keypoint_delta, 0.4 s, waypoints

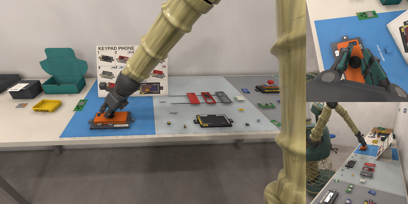R -206 406 541, -53 79 31, 51 0 86, 32. Base. Camera 470, 0 56 83, 100 0 0

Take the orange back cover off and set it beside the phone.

R500500500503500506497500495 B500500500
